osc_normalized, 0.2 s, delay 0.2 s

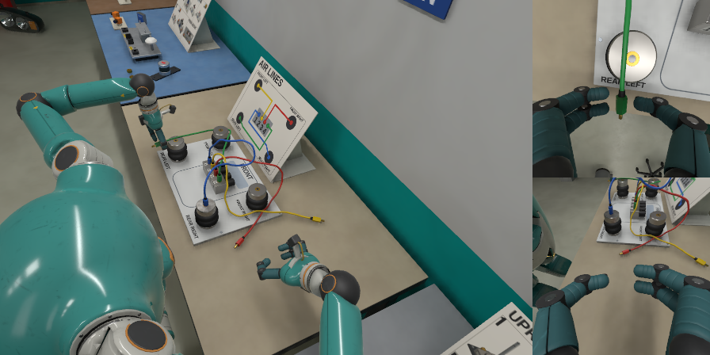R 408 -76 948, -15 80 -58, 98 19 0, 30, tips 0 -24 130, 12 23 130, -12 23 130. L 262 536 871, 9 2 -100, 13 -99 0, 30, tips 0 24 129, 12 -23 131, -12 -23 131. Base. Camera 162 -477 1668, 33 63 -70, 91 -41 6

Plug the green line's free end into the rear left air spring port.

[0.000, 0.000, 0.000, 0.000, 0.000, 0.000, 0.52, 0.000, 0.000, 0.000, 0.000, 0.000, 0.000, 0.000, 0.000, 0.000, 0.001, 0.000, -0.004, -0.001, -0.010, 0.000, 0.52, 0.000, 0.000, 0.000, 0.000, 0.000, 0.000, 0.000, 0.000, 0.000, 0.000, 0.000, 0.000]
